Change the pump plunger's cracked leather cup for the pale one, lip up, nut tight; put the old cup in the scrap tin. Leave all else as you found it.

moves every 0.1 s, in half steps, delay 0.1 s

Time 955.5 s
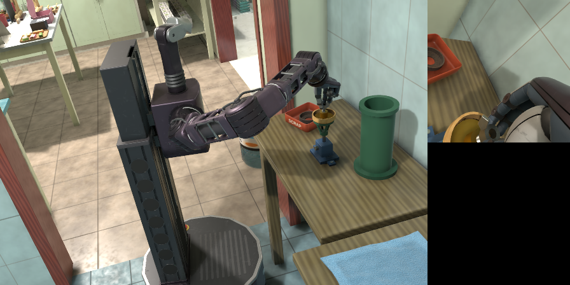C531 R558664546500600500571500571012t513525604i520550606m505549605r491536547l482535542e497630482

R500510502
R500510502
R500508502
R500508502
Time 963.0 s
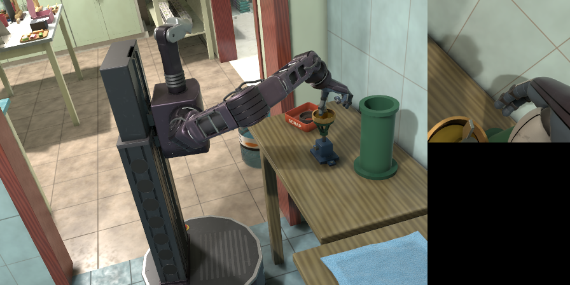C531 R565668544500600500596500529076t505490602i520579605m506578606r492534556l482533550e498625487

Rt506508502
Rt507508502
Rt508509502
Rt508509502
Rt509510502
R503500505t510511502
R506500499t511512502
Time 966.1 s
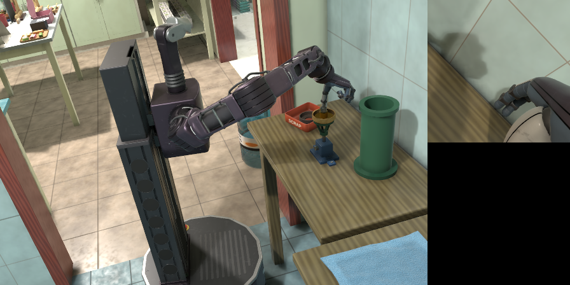C531 R570668553499600500595500530070t517496604i520579605m506578606r492534556l482533550e503623495

R506500477t496508501
R501500474t494508501
R494502475t493506500
R488502478t492505500
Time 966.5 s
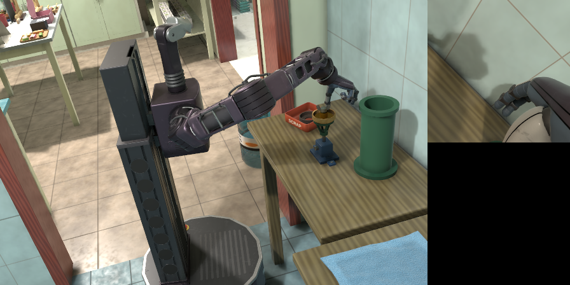C531 R571668549500600500596500529065t519501605i520579605m506578606r492534556l482533550e503624492

R481502482t491502500
R478502486t491499500
R475500493t492496499
R473500501t495493499
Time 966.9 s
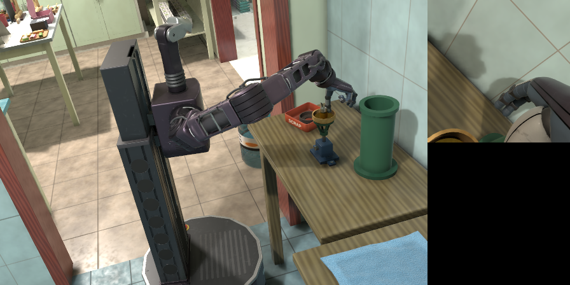C531 R568668545500600500596500529057t512509605i520579605m506578606r492534556l482533550e500625489

R472498509t498491499
R475498514t500490499
R480498519t502490499
R486498524t504490499
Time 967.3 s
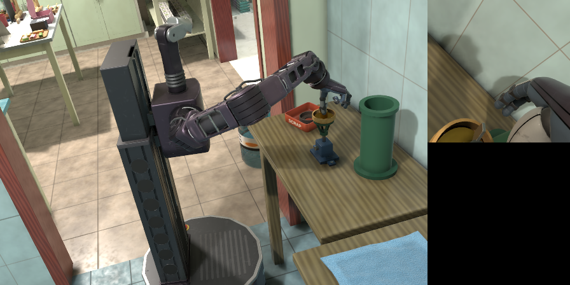C531 R564668546500600500596500529061t507505605i520579605m506578606r492534556l482533550e498625487

R489498527t505491499e503486517
R495498528t507493499
R501498529t509495500
R510498526t509497500
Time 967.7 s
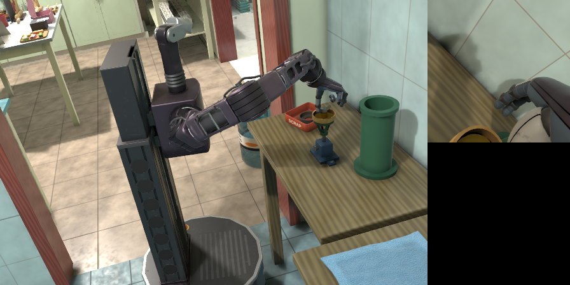C531 R563668550499600500595500530068t507497603i520579605m506578606r492534556l482533550e499622490

R515498521t510499501
R518500515t509502501
R516500511t508503501
R515500507t507506501
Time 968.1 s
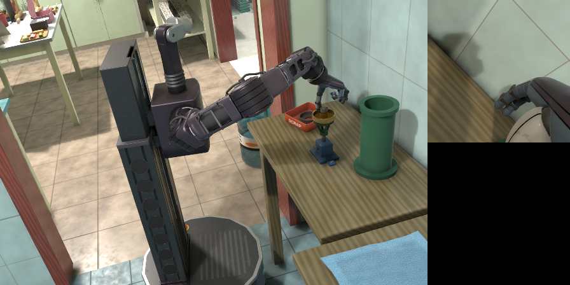C531 R565668553499600500595500530073t512493603i520579605m506578606r492534556l482533550e501622493

R511500504t506506501
Rt504507501
R503500505t503507501
Rt501508501
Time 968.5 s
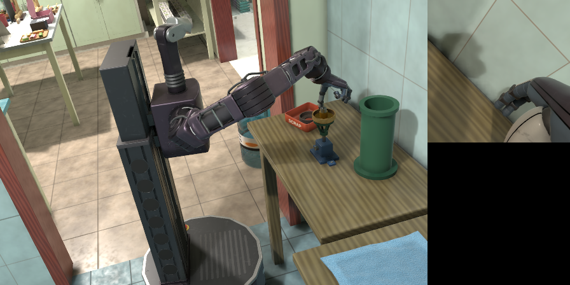C531 R567668554499600500595500530070t516495604i520579605m506578606r492534556l482533550e503623494

Rt501508501
Rt500507501
R504500499t499506501
R507500495t498505500
